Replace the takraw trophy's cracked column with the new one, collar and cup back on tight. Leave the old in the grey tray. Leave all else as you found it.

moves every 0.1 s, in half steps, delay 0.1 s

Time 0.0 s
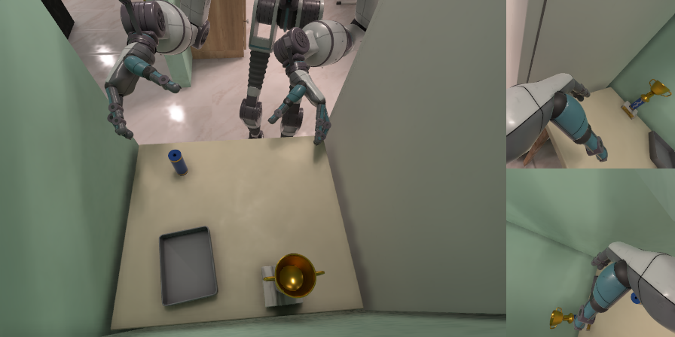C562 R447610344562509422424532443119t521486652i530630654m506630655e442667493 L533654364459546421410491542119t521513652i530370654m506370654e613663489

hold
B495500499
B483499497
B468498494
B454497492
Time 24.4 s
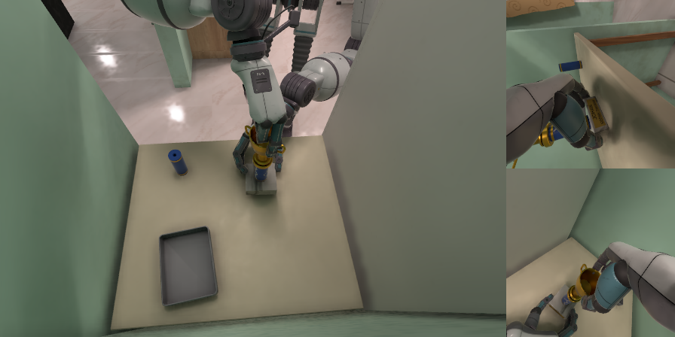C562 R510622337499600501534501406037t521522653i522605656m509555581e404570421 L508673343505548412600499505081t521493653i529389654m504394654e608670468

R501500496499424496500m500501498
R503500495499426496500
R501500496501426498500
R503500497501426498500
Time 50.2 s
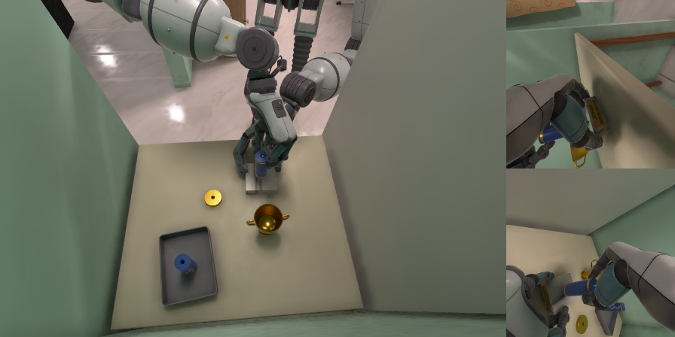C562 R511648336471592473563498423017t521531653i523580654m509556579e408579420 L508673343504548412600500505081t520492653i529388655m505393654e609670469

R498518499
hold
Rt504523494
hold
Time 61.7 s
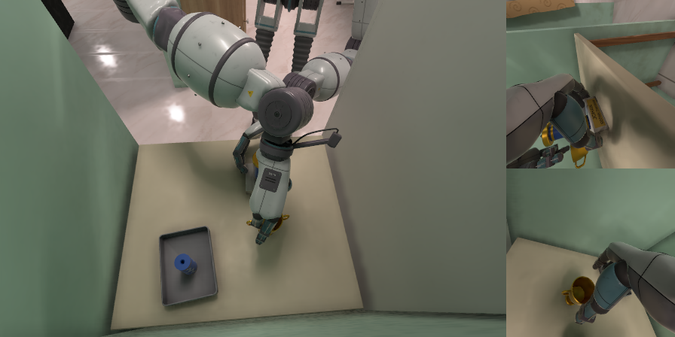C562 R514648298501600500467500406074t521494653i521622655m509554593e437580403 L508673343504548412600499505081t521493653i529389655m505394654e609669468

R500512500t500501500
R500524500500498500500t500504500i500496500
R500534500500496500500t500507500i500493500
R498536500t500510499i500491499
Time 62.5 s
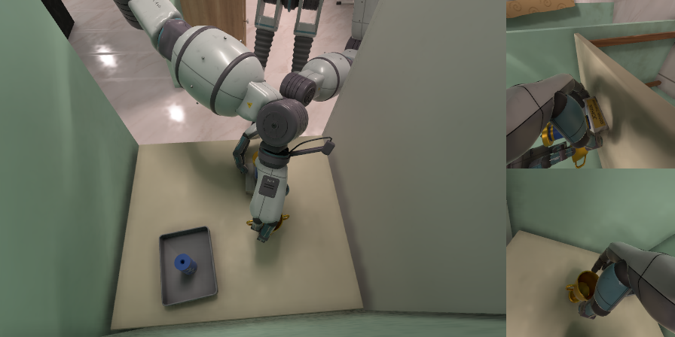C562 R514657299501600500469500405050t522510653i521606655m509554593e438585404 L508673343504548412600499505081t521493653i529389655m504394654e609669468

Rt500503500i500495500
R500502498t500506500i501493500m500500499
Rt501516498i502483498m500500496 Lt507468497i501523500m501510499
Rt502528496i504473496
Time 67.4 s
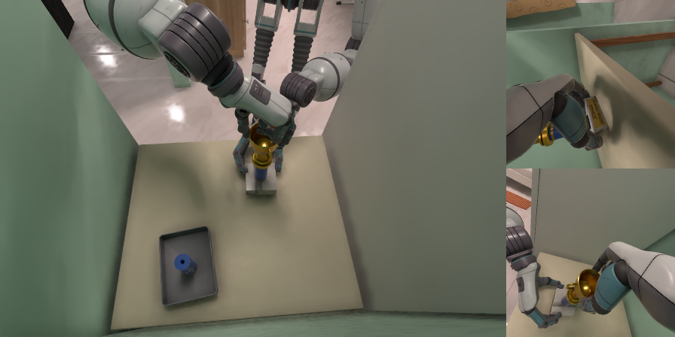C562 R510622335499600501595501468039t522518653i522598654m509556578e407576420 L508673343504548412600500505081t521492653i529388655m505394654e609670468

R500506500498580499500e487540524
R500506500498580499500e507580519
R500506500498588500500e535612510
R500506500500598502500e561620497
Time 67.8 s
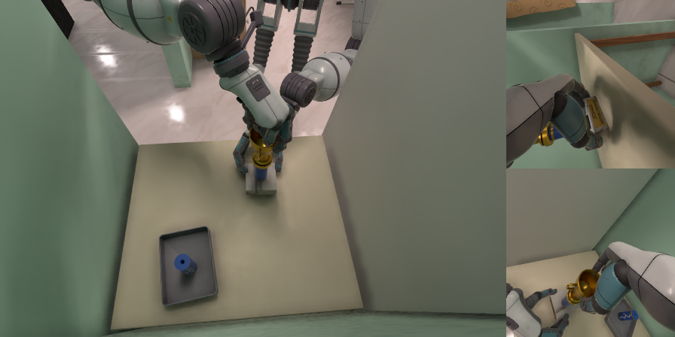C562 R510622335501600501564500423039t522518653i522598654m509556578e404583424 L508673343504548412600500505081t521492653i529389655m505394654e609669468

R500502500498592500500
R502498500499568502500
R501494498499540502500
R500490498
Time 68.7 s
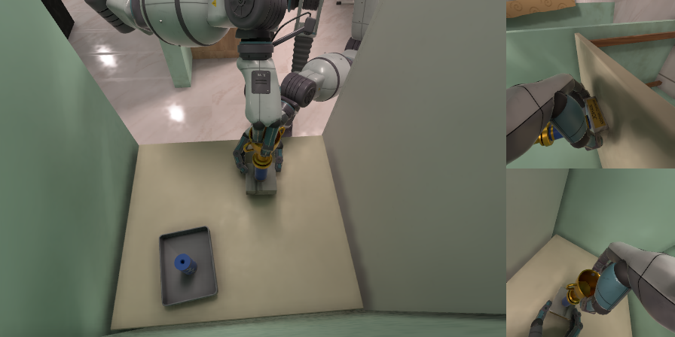C562 R510622335501600500502500400039t522517653i522598654m509556578e415600422 L508673343504548412600500505081t521493653i529389655m505394654e609670468

hold
R500502498
Rt501500500i500501500
R496502499500500502500t500498500i500502500
R488502501500498502500t500493500i500507500m500499504
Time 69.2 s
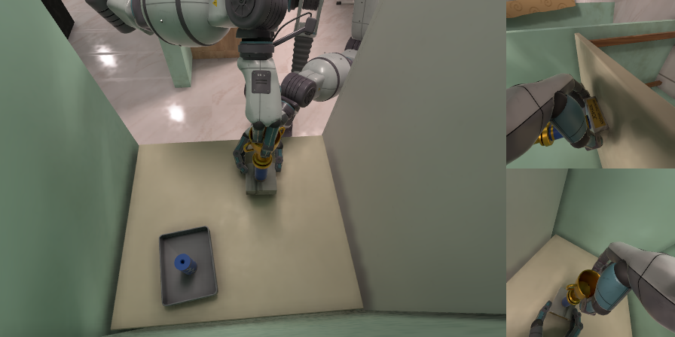C562 R510622335501600500501500400043t522515653i522601655m509556578e415600422 L508673343504548412600500505081t521492653i529389655m505394655e609670468

R467502508500484500500t500490500i500509500m500499507
R445502520500472500500t500490500i500510500m500501508
R428502549500470500500t500491500i500510500m500500508
R428502575500476500500t500491500i500510500m500500507 Lt508469497i499523499
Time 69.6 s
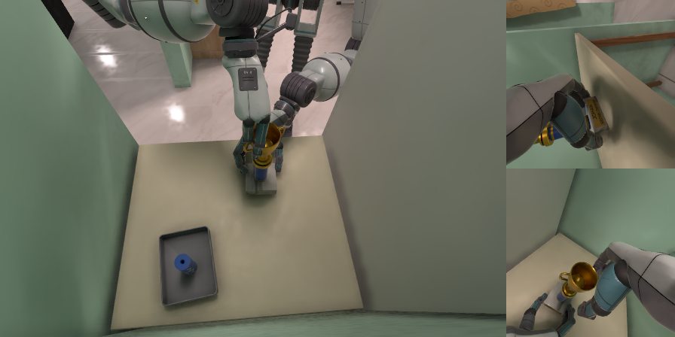C562 R502622338499600500514500401059t522504653i522612655m509555586e409599426 L508673343504548412600500505081t521492653i529388655m505394655e609670468

R454502596500480498500t500490500i500510500m500499505
R490502603501480498500t500492500i500508499e445498563
R534502586502480500500
R566502558502480501500
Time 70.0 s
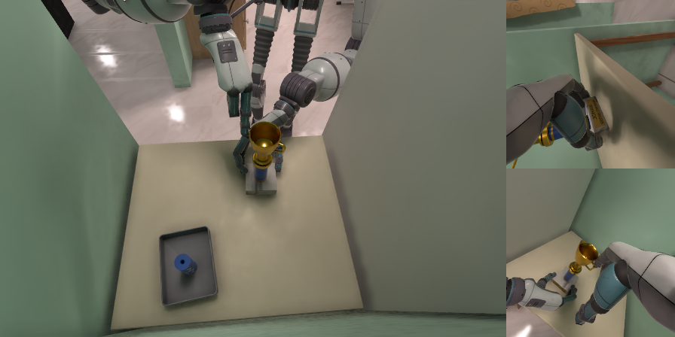C562 R495622358500600499529499404078t521492653i521625654m509554592e394600442 L508673343504548412600500505081t521493653i529389655m505394655e609670468

R586504514504480501500
R588502474504480499500i500504499
R570500433502480500500i500505498
R539500408500480500500i500506498e547486447
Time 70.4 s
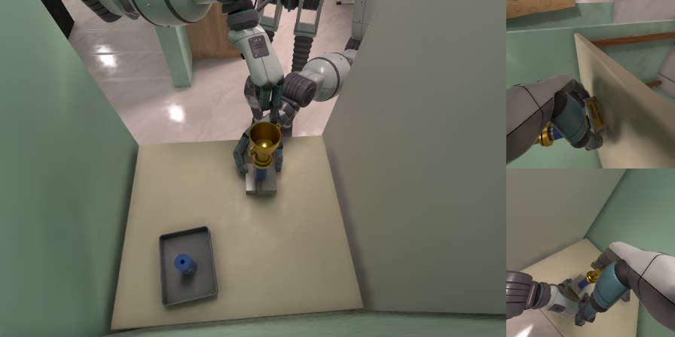C562 R511622359500600500542500409077t521492653i520623655m509554593e401601435 L508673343504548412600500505081t521493653i529389655m505394654e609670468

R495500398500480500500e523478468
R455500402500480498500e499478488
R418500425500482498500e473482515
R394502456500482498500i500506498e453486536
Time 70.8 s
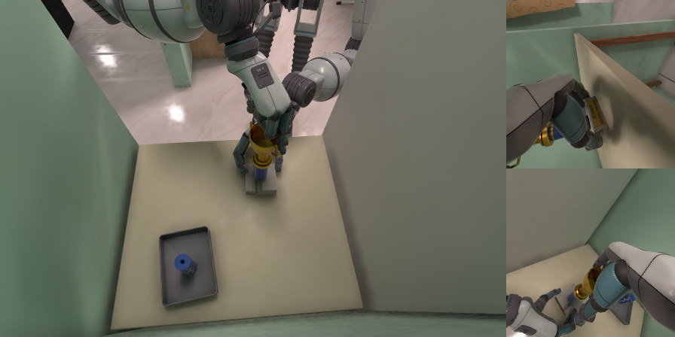C562 R509622339499600501555501416077t521492653i522624655m509554593e407597427 L508673343504548412600500505081t521493653i529389655m505394655e609670468

R389500501498484499500e434490559
R401504543498486499500e428496575
R436502575e435498578
R476502595i499501500e449500568
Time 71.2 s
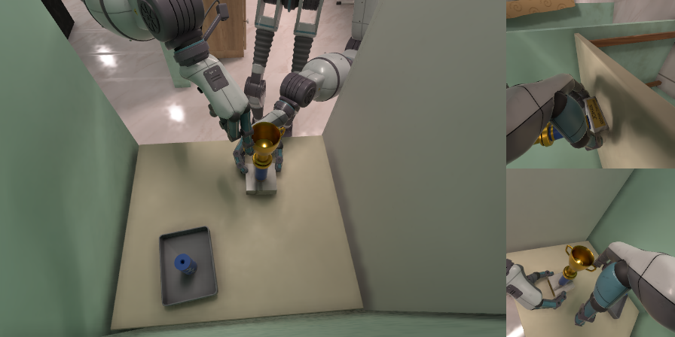C562 R489622341500600499564499423079t521492653i522627654m509554593e396595437 L508673343504548412600500505081t521493653i529389655m505394655e609670468

R523502593
R560502578
R589502542i500498501
R600504504i501497501
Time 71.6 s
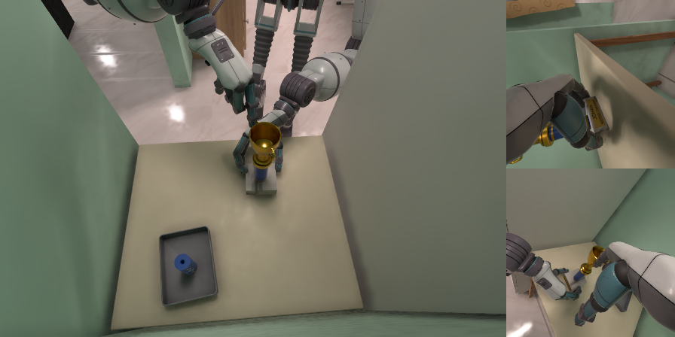C562 R495622359500600499563499423079t521492653i520628653m509554593e389596447 L508673343504548412600499505081t521493653i529389655m505394655e609669468

R591502459
R571502427502498500500i501500500e568498424
R530500406
R490500401i501505499
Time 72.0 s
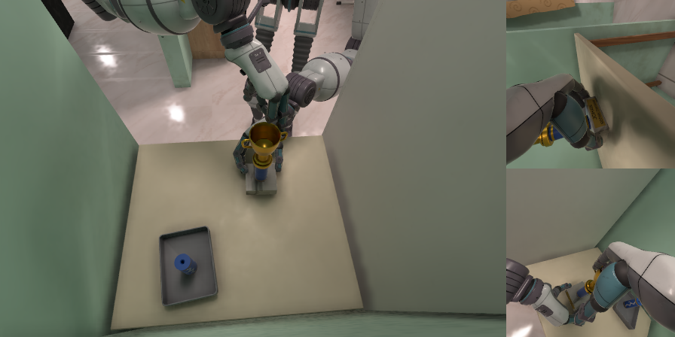C562 R512623350500600500564500423075t521492653i521620655m509554593e402599433 L508673343504548412600500505081t521493653i529389655m505394655e609669468

R446500416i501507498
R418500442
R401500483i499504499
R400502522i498502499e437492561
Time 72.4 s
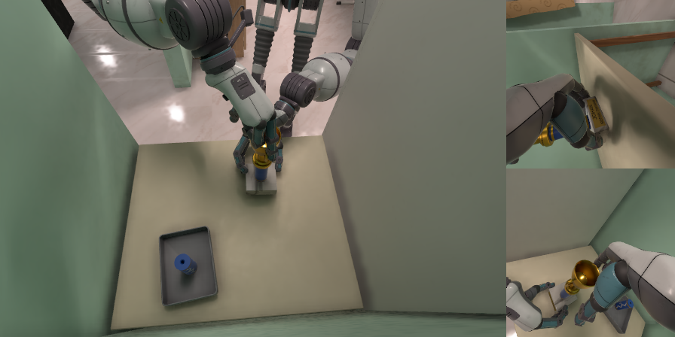C562 R501622335500600500564500423079t521492653i523627654m509554593e404596429 L508673343504548412600500505081t521493653i529389655m505394655e609669468

R422502560e431494573
R453500586i499499500e438496573
R499502597i499500500
R538504589
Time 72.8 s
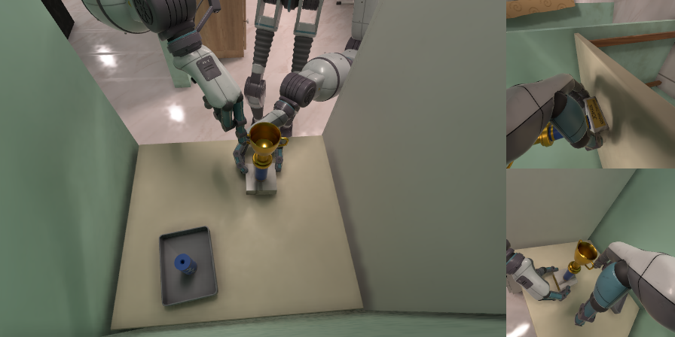C562 R487622349500600499564499423078t521492653i521625654m509554593e391595443 L508673343504548412600500505081t521493653i529389655m505394655e609670468

R577502563i500501500 Lt507468497
R595502528i501500500
R599502484
R586502448i502500500e570504423
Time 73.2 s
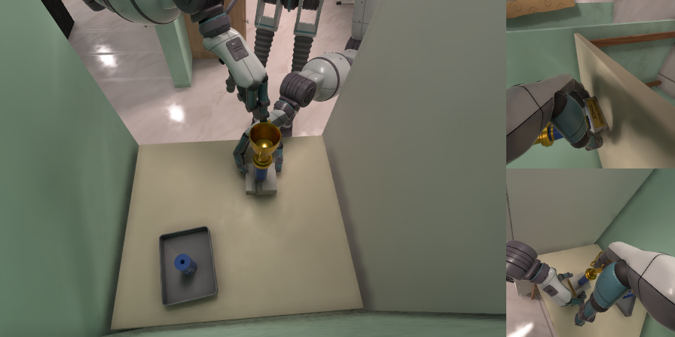C562 R502623360500600500564499423077t521492653i520624654m509554593e392598443 L508673343504548412600500505081t521493653i529389655m505394655e609670468

R554502419e561494431
R517500401i501502500e547488447
R471500406
R436498423i500504499
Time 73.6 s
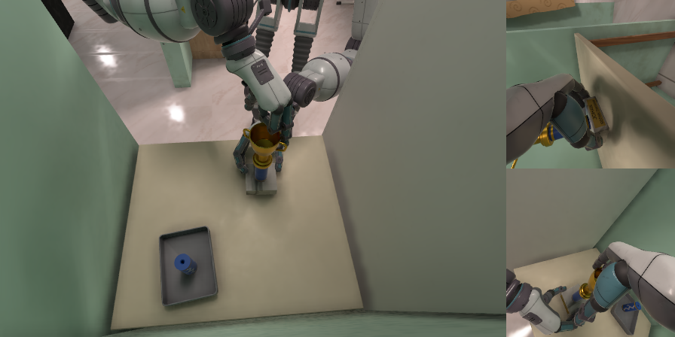C562 R511623343500600501564501423077t521492653i522624655m509554593e405598429 L508673343504548412600500505081t521493653i529389655m505394655e609670468

R409500458
R398502496
R409502541i499500500
R431502573i499499500e432494576
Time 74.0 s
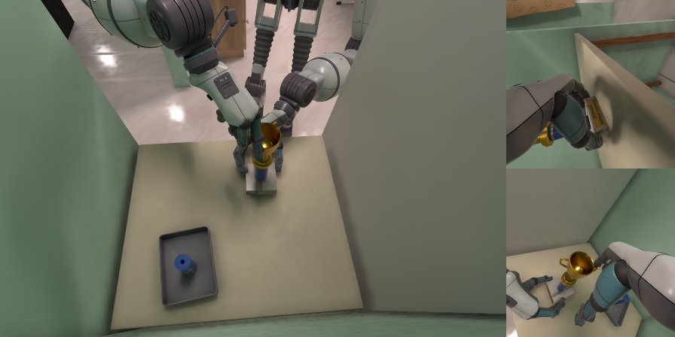C562 R493623337500600500564500423079t521492653i522627654m509554593e400596433 L508673343504548412600500505081t521493653i529389655m505394655e609670468

R473502593i499497501
R513502596
R557504581i500497501
R583502552i500497501
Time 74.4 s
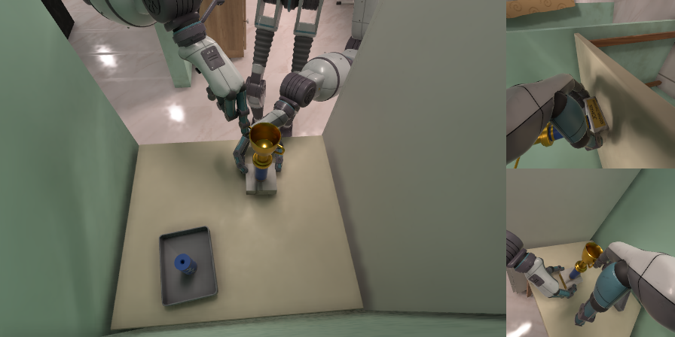C562 R490623355501600499564499423078t521492653i521626654m509554593e389596447 L508673343504548412600500505081t521493653i529389655m505394655e609669468

R599502511i501498501
R598500470e566508424
R574502432e567498422
R544502411
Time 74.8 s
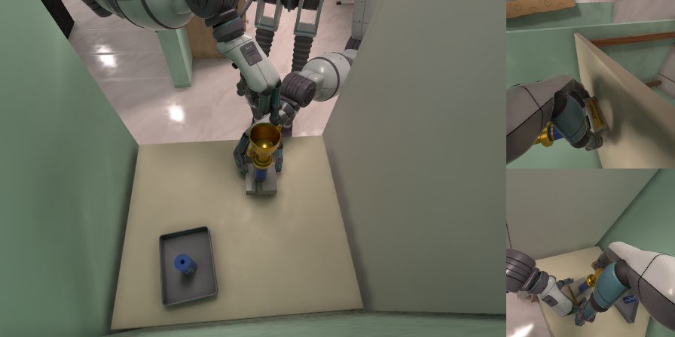C562 R509623356500600500564500423076t521492653i520622655m509554593e398599438 L508673343504548412600500505081t521493653i529389655m505394655e609669468

R498500402i501502499
R459500409498498500500i501503499
R428500433498486499500
R417500457498474499500i499504499 Lt506468497
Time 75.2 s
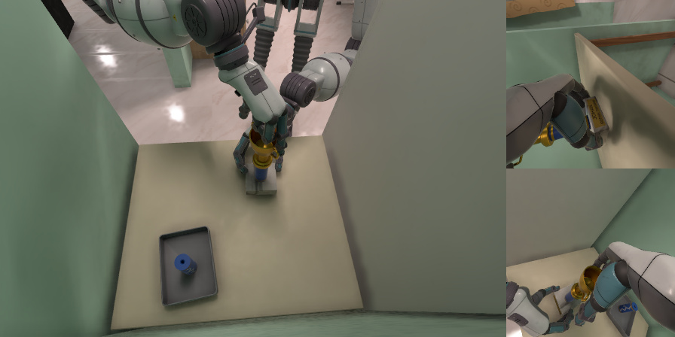C562 R507623337499600501565501424077t521492653i523623655m509554593e406597428 L508673343504548412600500505081t521493653i529389655m505394655e609670468

R426500475500466498500
R446500482500464500500i498501499
R477502483500462500500i499498500
R501502479500464500500i499496501
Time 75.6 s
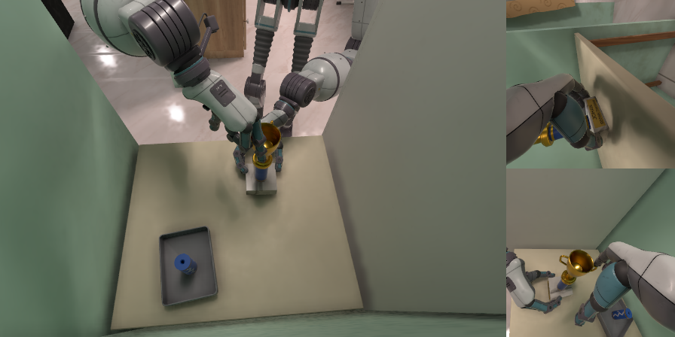C562 R494623332500600500582500442079t521492653i522628653m509554593e403595430 L508673343504548412600500505081t520493653i529389655m505394655e609670468

R509502485500478500500i499494502
Ri500497501
Ri500500501
hold
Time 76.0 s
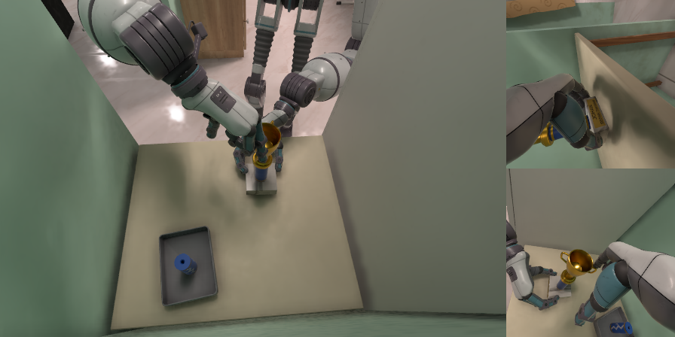C562 R495623330500600500589499454077t521492653i521623655m509554593e406595427 L508673343504548412600500505081t520493653i529389655m505394655e609670469

R505502497500498500500t500501500i500497500
R533502490500486502500t500504500i500494500e525492475
R560502485502472501500t500508500i500502500e549490455
R571502495500466500500t500510499i500507498e553494456
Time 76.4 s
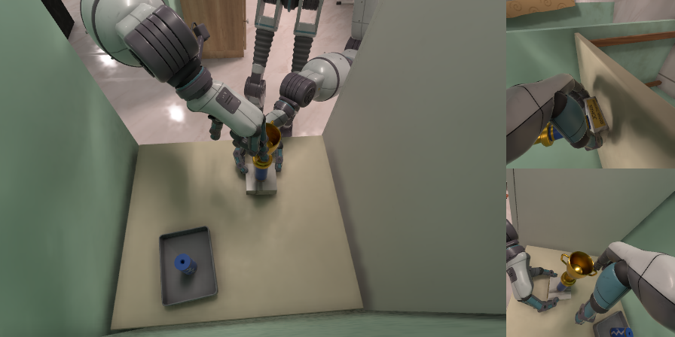C562 R499623329500600500592500460070t522495654i521615657m509554593e408594425 L508673343504548412600500505081t520493653i529389655m505394655e609670468

R561504512500464500500t500510500
R538500530500464500500t500510500
R520500538500466500500t500510500
R506502525500480500500t500511500
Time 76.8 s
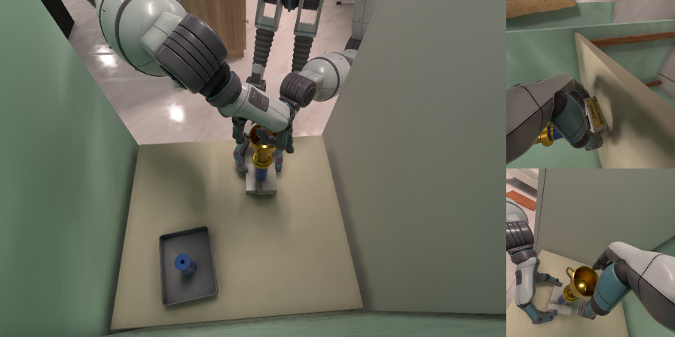C562 R510623332500600500599500484058t522508653i521619656m509554593e416594418 L508673343504548412600500505081t520493653i528389655m504394655e609669469

R502502508502492500500t500510500
R500502500t500498500i500504499
Rt500503500i500496501m500500499
Rt501514498i501485502m500500496
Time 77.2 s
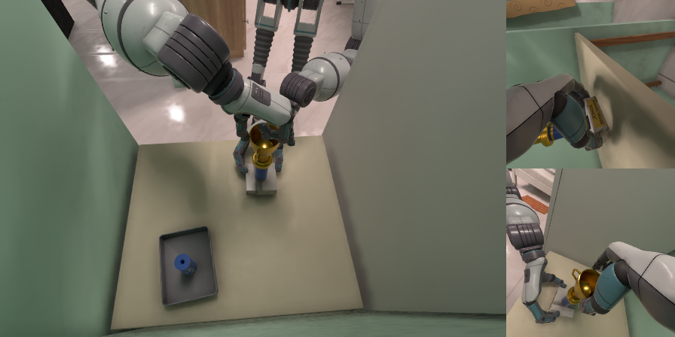C562 R510623335500600500600500491053t522514653i521620656m509554593e417594418 L508673343504548412600500505081t520493653i528389655m505394655e609669469

Rt501526496i501474502
Rt501526496i501477501m500500496
R503500497500504500500t502525495i502481498m500500496
R503500497500524500500t502526495i502482498m500500496
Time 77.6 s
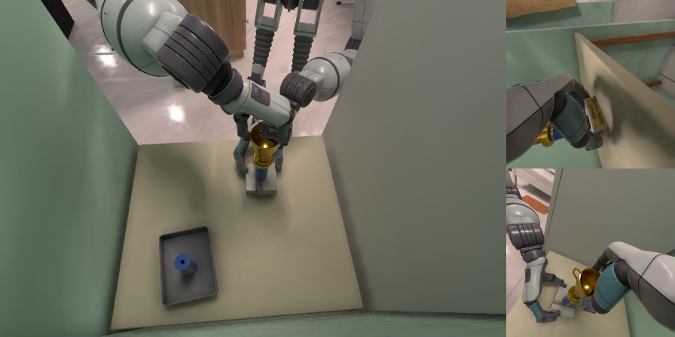C562 R510623335500600500600500491039t522520653i522604658m509554588e417594418 L508673343504548412600500505081t521493653i528389655m504394654e609669469

R501500498500548500500t502527495m500500496
R502500500500568498500m500500496
R501500498498582499500m500500496e469520532
R503498497498588499500
